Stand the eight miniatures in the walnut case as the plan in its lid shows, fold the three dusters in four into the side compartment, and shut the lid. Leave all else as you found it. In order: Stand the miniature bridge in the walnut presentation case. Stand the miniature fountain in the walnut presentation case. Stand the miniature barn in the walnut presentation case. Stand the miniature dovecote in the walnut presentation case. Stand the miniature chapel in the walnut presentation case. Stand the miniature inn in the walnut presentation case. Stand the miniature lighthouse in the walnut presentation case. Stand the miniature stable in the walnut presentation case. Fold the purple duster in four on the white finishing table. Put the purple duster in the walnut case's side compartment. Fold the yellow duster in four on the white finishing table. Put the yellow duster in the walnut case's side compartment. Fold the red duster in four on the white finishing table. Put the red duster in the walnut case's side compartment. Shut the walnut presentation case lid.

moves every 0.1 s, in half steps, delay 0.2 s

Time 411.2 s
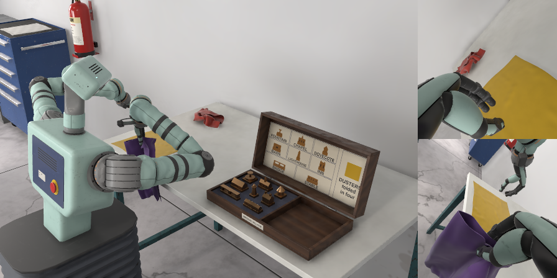C525 R432689650501600496485504599000t514539603i518548606m503544604e488683594 L418698721500600500424500435020t513477604i518445605m503444605e326649702

hold
hold
hold
R500496496
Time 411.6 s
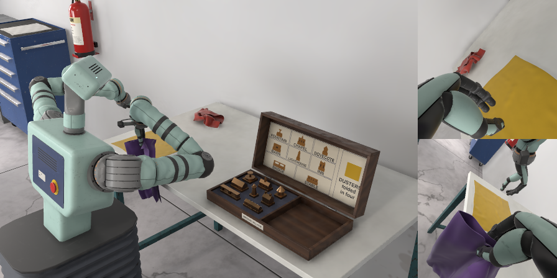C525 R432690650501600496485504599000t514539603i518548606m503544604e488683594 L418698721500600500424500435020t513477604i518445605m503444605e326649702

hold
hold
hold
R500498496
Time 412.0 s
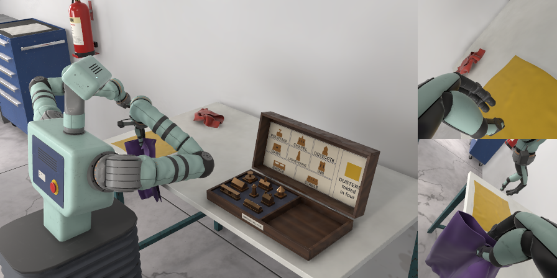C525 R432690650501600496485504599000t514539603i518548606m503544604e488683594 L418698721500600500424500435020t513477604i518445605m503444605e326649702

hold
R504498500
R508498503
R511498507
R515498511
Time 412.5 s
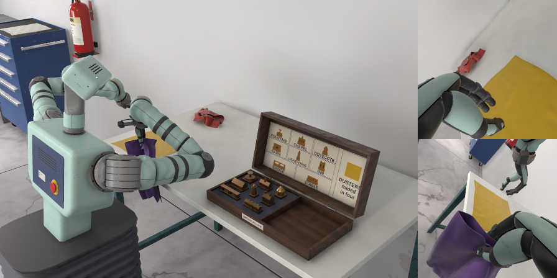C525 R433690650501600496485504599000t514539603i518548606m503544604e488683593 L418698721500600500424500435020t513477604i518445605m503444605e326649702

R517500514
R519500516e492516501
R520500518500500500500e492516501
R520500518e494510501
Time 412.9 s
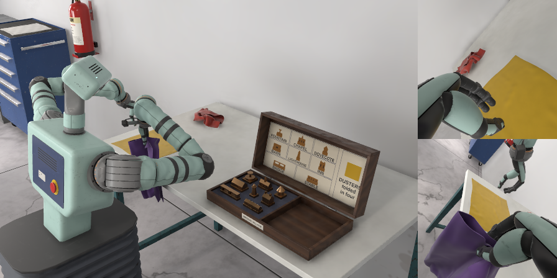C525 R436690654501600496485504599000t514539603i518548606m503544604e488686593 L418698721500600500424500435020t513477604i518445605m503444605e326649702

R520498518e494508501
R520498518498502500500e494508503
R521500516
R520500518500502500500
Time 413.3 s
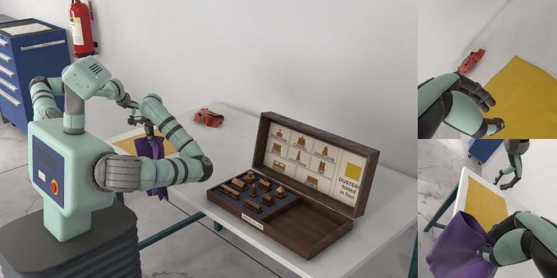C525 R441691658501600496485505599000t514539603i518548606m503544604e487687594 L418698721500600500424500435020t513477604i518445605m503444605e326649702

R520498518500504498500
R520496518500504498500
R520496518500504500500
R520496518498506500500
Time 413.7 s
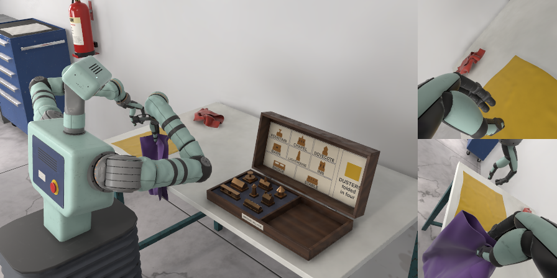C525 R445691663501600494488506599000t514539603i518548606m503544604e486687594 L418698721500600500424500435020t513477604i518445605m503444605e326649702

R520496518
R520496518500504498500
R519498516500506500500
R517498514500506500500
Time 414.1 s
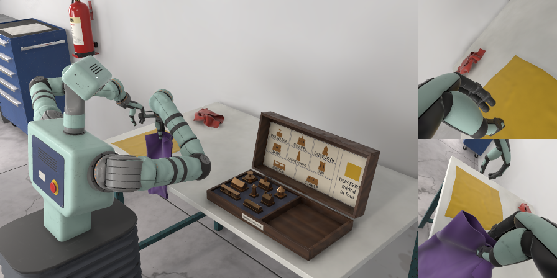C525 R450691668501600493491507599000t514539603i518548606m503544604e485685596 L418698721500600500424500435020t513477604i518445605m503444605e326649702

R515496511e491502507
R513496511500504500500e489502509
R507496507
R506496503
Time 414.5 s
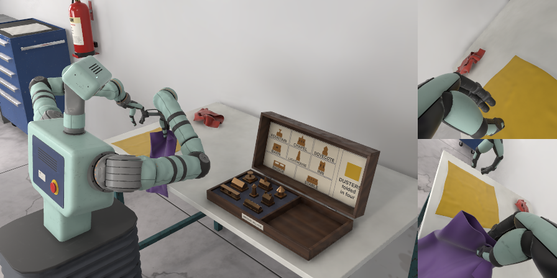C525 R454691671500600492494508600000t514539603i518548606m503544604e484685597 L418698721500600500424500435020t513477604i518445605m503444605e326649702

hold
hold
R500498498
hold
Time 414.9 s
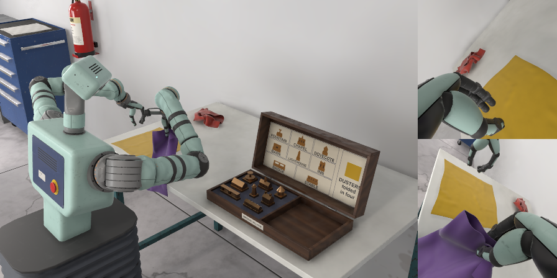C525 R455691672500600492495508600000t514539603i518548606m503544604e484685597 L418698721500600500424500435020t513477604i518445605m503444605e326649702

hold
hold
hold
hold
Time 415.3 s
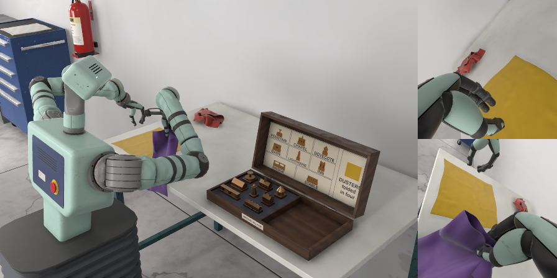C525 R455691673500600492495508600000t514539603i518548606m503544604e484685597 L418698721500600500424500435020t513477604i518445605m503444605e326649702

hold
R502498498500502500500
R506500503498504500500
R511502509498504500500
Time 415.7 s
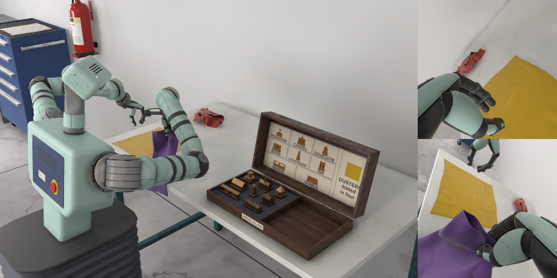C525 R455692673500600492496508600000t514539603i518548606m503544604e484685597 L418698721500600500424500435020t513477604i518445605m503444605e326649702

R515504511500506500500
R517506516500508500500
R520508518498508500500e499490506
R520510518498510498500e506482503
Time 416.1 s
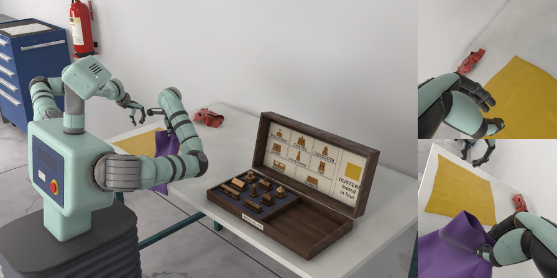C525 R458693676500600490501510600000t514539603i518548606m503544604e483685598 L418698721500600500424500435020t513477604i518445605m503444605e326649702

R521512516500510498500e502488502
R521514514500510500500
R521516514498508500500
R519518514498508500500
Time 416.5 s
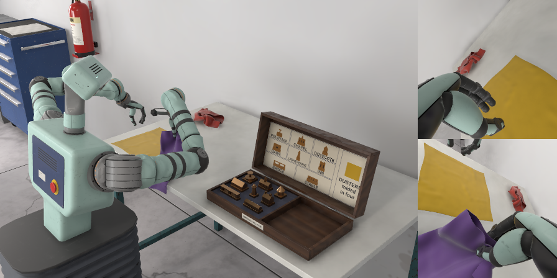C525 R463697680499599489508511599000t514539603i518548606m503544604e483682599 L418698721500600500424500435020t513477604i518445605m503444605e326649702

R519518512500510500500
R519518512500510500500e500496504
R519518512498508500500e504486502
R517520512498508500500e500490504
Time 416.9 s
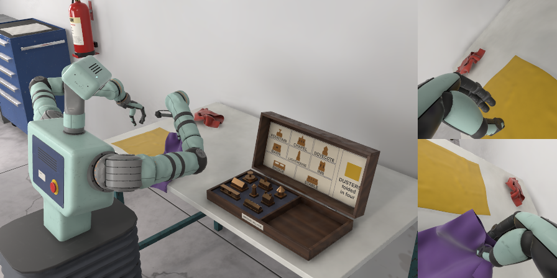C525 R467701684498599487515513598000t514539603i518548606m503544604e483682600 L418698721500600500424500435020t513477604i518445605m503444605e326649702

R517520512500508500500
R517520510500510500500
R517520510498510500500
R517522510498510500500
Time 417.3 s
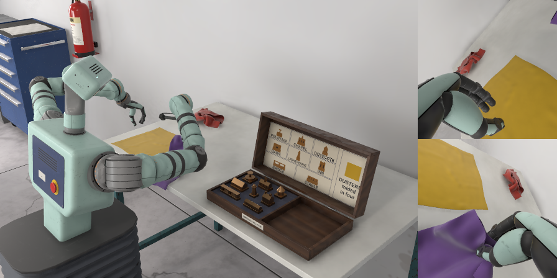C525 R471707687497599486521514597000t514539603i518548606m503544604e482681601 L418698721500600500424500435020t513477604i518445605m503444605e326649702

R517522510498510500500
R517522510500510500500
R517522510500510500500
R517522508498508502500
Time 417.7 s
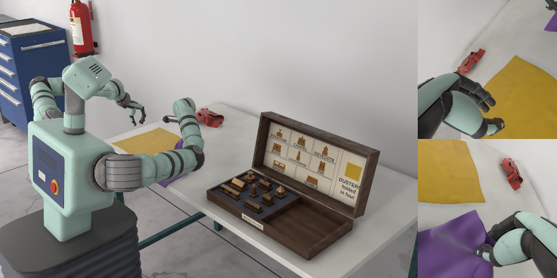C525 R475712690496599484528516595000t514539603i518548606m503544604e480681603 L418698721500600500424500435020t513477604i518445605m503444605e326649702

R515522507498508502500
R513520507498510500500
R512518505498510500500
R510516503498506500500
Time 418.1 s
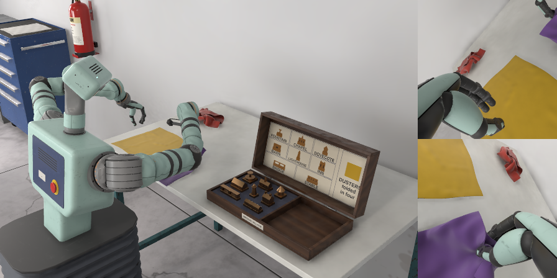C525 R479718692493598482534519592000t514539603i518548606m503544604e477681605 L418698721500600500424500435020t513477604i518445605m503444605e326649702

R508514501498504500500
R506508501498504500500
R504504500500504500500
R502500498500502500500
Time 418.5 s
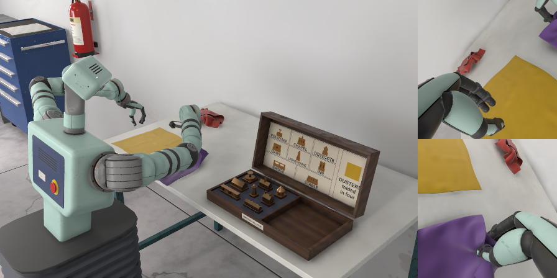C525 R481722693492598481538521590000t514539603i518548606m503544604e475681607 L418698721500600500424500435020t513477604i518445605m503444605e326649702

hold
hold
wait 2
Rt499505498i499491497m500499499
Rt499500500i499494498m500501500
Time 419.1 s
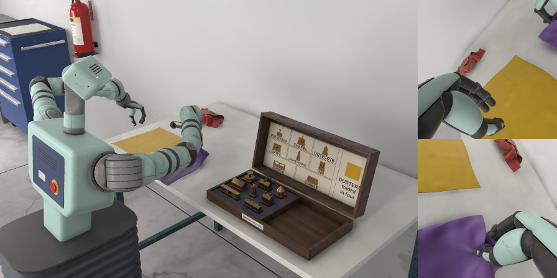C525 R481722694492598480539521590000t514539603i518548606m503544604e474680607 L418698721500600500424500435020t513477604i518445605m503444605e326649702

Rt498494501i500498499m500503501
Rt498492501i500499499m500504501
Rt499493501
hold
Rt500495500i500504500m500505500
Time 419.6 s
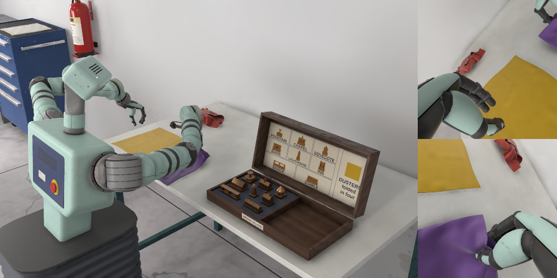C525 R481722694492598480539521590003t513532604i518547605m503547605e474680607 L418698721500600500424500435020t513477604i518445605m503444605e326649702

R500496498m500504500
R502496500t500495500i500505500m500505500
R504496500t500495500i500506500m500505500
R506498501t500495500m500505500
